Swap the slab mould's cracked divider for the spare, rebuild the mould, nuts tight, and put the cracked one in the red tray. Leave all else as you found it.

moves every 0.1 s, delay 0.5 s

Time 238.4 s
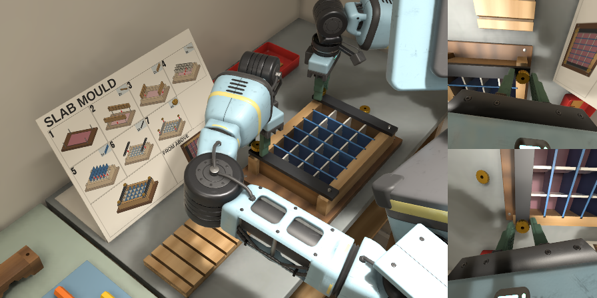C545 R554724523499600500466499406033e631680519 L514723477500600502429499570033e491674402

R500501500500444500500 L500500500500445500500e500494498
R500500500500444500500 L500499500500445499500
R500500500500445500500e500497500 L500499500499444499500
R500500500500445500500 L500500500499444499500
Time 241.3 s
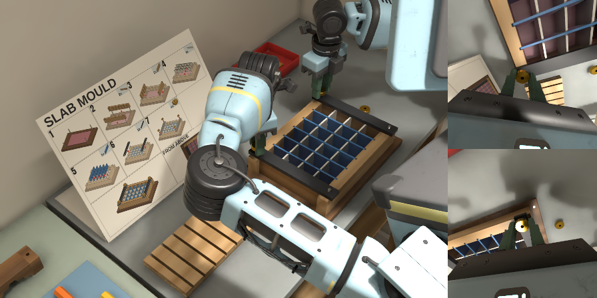C545 R554724523499600499581501558026e631681519 L514723477501600501520501402026e491670402

R501500501501556500500 L500500500501556500500
R502500501501555500500 L500500499501555500500
R502500501500556500500e502499501 L500500499501555500500
R502500500501557500500 L500500499500556500500e499501498
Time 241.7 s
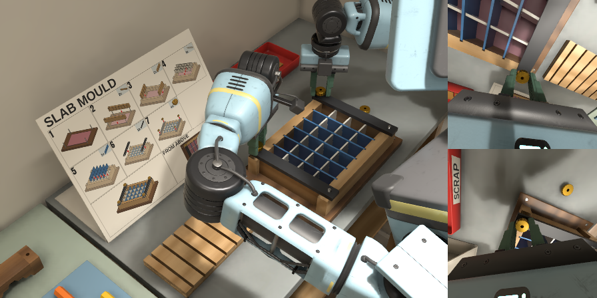C545 R554724523499600499598501480026e631680519 L514724477501600501441501419026e491672402

R502500500501556500500 L500500500500556501500
R502500500500555500500 L500500500501556501500
R502500500500556500500 L500500500501556501500
R502500499500556500500e501499500 L500500500501556501500
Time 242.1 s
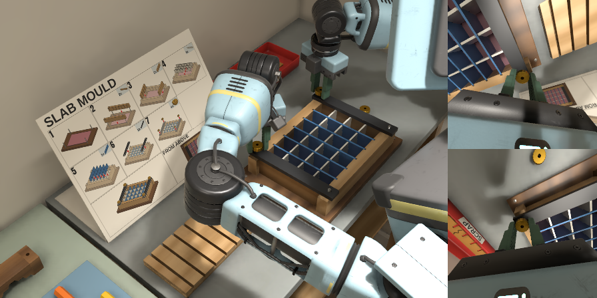C545 R554724523499600499552500414026e631681519 L514724477501600501401501488026e491673402

R502500499500556500500 L500500500500556501500
R502500499500556500500 L500500500501556501500
R502500499500556500500e501500501 L500500500501556501500
R502500499500556500500 L500500500501556501500e499502499
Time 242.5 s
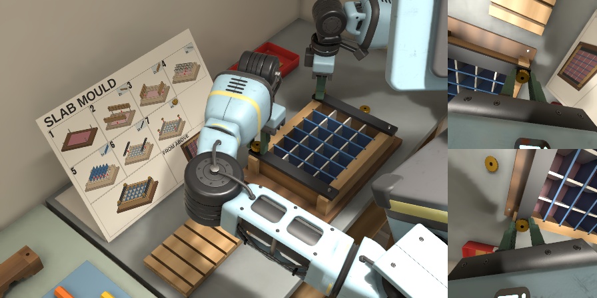C545 R554724523498600500471499404026e631680519 L514724477501600501424500565026e491674403

R501500499500555500500 L500500500501556500500
R501500499500555500500 L500500500501556500500
R501500499500556500500 L500500500501555500500
R501500499500556500500e501498500 L500500500501555500500
